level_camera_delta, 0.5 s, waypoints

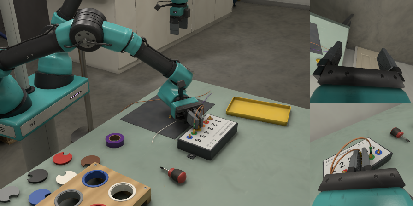R 129 620 1027, 43 12 -90, -90 0 -43, 7. L 101 483 1624, 0 100 0, 43 0 90, 94. Camera 684, -1 47 88, 100 2 0

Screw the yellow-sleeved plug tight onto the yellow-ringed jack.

R498501498500461500515 L500500500
